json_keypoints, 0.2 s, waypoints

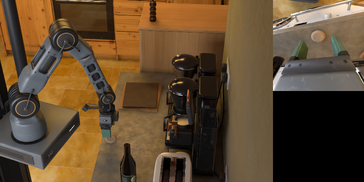R 307 217 61, 0 0 -100, -27 96 0, 73. Camera 1049 -1114 1377, -33 73 -59, 92 40 -2
{"arm": {"points": [306.7, 217.1, 181.2, 319.3, 172.1, 61.3, 293.9, 261.5, 61.1]}}

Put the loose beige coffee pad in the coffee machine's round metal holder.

{"arm": {"points": [305.2, 217.8, 165.1, 319.4, 173.2, 45.2, 292.8, 262.3, 45.0]}}
